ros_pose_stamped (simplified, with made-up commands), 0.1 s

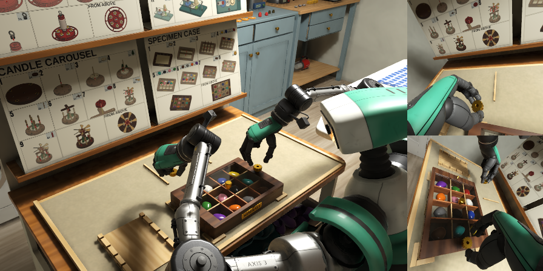R 463 -12 95, 0 -1 -100, 63 78 -1, 33, tips 15 23 124, 23 71 126, 6 71 126, -10 40 66, -21 40 59. L 592 219 107, 21 -27 -94, -90 -44 -7, 19, tips 15 -29 124, 23 -63 126, 6 -64 126, -10 -41 56, -22 -42 51. Base. Camera -51 763 709, 60 -62 -50, -72 -70 1
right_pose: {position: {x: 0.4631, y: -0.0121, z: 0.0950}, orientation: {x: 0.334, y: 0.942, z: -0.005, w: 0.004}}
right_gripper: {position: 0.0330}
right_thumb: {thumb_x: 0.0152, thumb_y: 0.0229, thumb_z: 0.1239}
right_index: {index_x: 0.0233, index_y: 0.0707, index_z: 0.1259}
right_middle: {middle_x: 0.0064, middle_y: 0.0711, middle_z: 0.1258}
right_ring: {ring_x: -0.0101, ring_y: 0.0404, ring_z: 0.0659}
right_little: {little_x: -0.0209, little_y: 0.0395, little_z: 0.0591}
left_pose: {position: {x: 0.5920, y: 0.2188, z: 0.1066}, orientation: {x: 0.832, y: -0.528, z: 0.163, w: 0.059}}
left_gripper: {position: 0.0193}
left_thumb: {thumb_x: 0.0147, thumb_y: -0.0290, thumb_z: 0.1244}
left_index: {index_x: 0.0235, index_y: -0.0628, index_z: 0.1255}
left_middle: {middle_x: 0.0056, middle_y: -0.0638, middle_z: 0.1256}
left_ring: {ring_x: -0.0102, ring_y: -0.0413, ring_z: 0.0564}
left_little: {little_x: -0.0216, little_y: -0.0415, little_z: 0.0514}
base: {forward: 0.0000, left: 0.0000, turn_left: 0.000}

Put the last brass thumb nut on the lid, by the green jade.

right_pose: {position: {x: 0.4627, y: -0.0119, z: 0.0911}, orientation: {x: 0.331, y: 0.944, z: -0.004, w: 0.004}}
right_gripper: {position: 0.0329}
right_thumb: {thumb_x: 0.0153, thumb_y: 0.0228, thumb_z: 0.1239}
right_index: {index_x: 0.0233, index_y: 0.0706, index_z: 0.1260}
right_middle: {middle_x: 0.0064, middle_y: 0.0711, middle_z: 0.1259}
right_ring: {ring_x: -0.0102, ring_y: 0.0405, ring_z: 0.0660}
right_little: {little_x: -0.0207, little_y: 0.0395, little_z: 0.0595}
left_pose: {position: {x: 0.5347, y: 0.2303, z: 0.1051}, orientation: {x: 0.794, y: -0.584, z: 0.153, w: 0.073}}
left_gripper: {position: 0.0044}
left_thumb: {thumb_x: 0.0165, thumb_y: -0.0424, thumb_z: 0.1211}
left_index: {index_x: 0.0223, index_y: -0.0555, index_z: 0.1233}
left_middle: {middle_x: 0.0056, middle_y: -0.0579, middle_z: 0.1236}
left_ring: {ring_x: -0.0100, ring_y: -0.0433, ring_z: 0.0555}
left_little: {little_x: -0.0212, little_y: -0.0415, little_z: 0.0513}
base: {forward: 0.0001, left: 0.0000, turn_left: 0.000}
